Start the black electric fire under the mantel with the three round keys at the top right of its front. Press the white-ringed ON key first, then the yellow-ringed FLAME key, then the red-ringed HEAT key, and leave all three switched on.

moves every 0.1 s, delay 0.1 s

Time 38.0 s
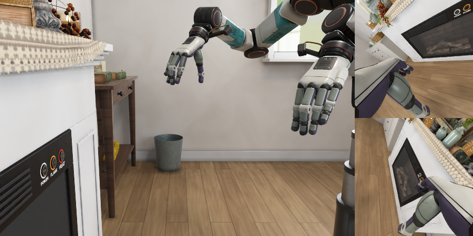C511 R511511485500600500429500430093t515490622i521603619m504605623r487605619l472601598e581480562 L569527399500600500571500570093t515510622i521397619m504395623r487394619l472398598e625466344

hold
Rt507504501i500503499m500501500
Rt534523501i501509496m500510498r500504498
Rt556553489i503523487m500522492r498514493l497504497
Rt552579469i505530479m500531485r497523486l494509493
Rt516587455i504526478m501530481r496529478l491515487
Rt489565461i503515485m501520485r497520483l491515485
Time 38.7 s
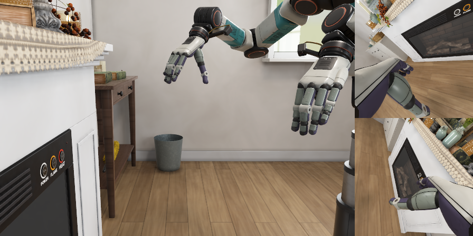C511 R511511485500600500429500430064t578551605i525630603m504631613r485623610l467608594e581480562 L569527399500600500571500570093t515510622i521397619m504395623r487394619l472398598e625466344

Rt482534479i501503497m500511491l495506493
Rt489512494i500498503m500504497r499505494l498502498
Rt495497506i501492508m500478516r500493506l500498502
Rt489489514i502487512m500424520r502455523l502478515
Rt481483516i502479516m501392487r506407508l511438515
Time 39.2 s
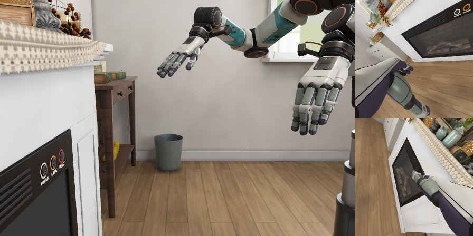C511 R511511485500600500429500430021t560598580i527634600m504635611r483635599l461617586e581480562 L569527399500600500571500570093t515510622i521397619m504395623r487394619l472398598e625466344

Rt474484511i502484511m501409457r508402473l517420490
Rt481491504i501488507m501455458r507433455l516435469
Rt491495501i500493504l511470467
Rt498497502i500495502m500497491l506492484
Rt500497502m500498493r500498491l503498493
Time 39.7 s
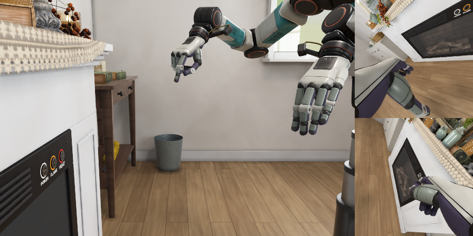C511 R511511485500600500429500430000t533580594i529613615m505531581r491528575l480530571e581480562 L569527399500600500571500570093t515510622i521397619m504395623r487394619l472398598e625466344

R495506494499501502500t500498500r500498495l502498496
R486516485498503504500r500499497l501500497
R477523477497505506500t499499499r500500498l501500498
R472528473496507508500
R471530471495507509500l501500498
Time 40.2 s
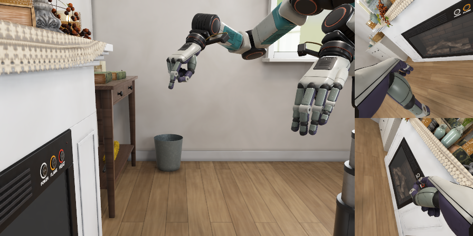C511 R504519477493600497425493434000t533578594i529610615m505529574r492526569l481529566e574484558 L569527399500600500571500570093t515510622i521397619m504395623r487394619l472398598e625466344

R470531470495506509500
R469531470495507509500
R469531471495507509500t501500500
R469531470495507509500
R468531470495507509500
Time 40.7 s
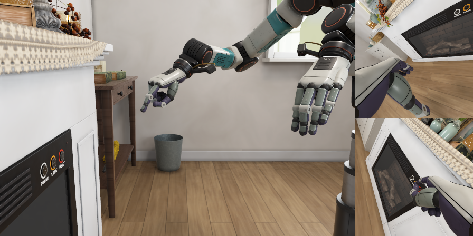C511 R486536461477597491420476445000t533578594i529610615m505529574r492526568l481528564e564499544 L569527399500600500571500570093t515510622i521397619m504395623r487394619l472398598e625466344

R468530469494507509500
R467530469495507509500
R466530470495507509500
R466530470495506509500
R465530471495507509500
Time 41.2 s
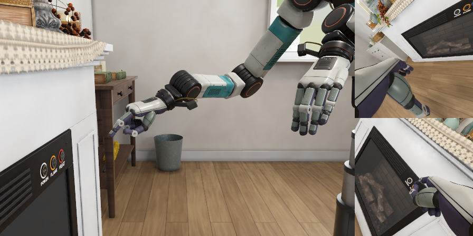C511 R467553445461591486419459459000t533578594i529610615m505529574r492526568l481528564e564519516 L569527399500600500571500570093t515510622i521397619m504395623r487394619l472398598e625466344

R464529471495507509500
R463527472495507509500
R463525475496507509500
R467521480497505507500
R473515485497504505500
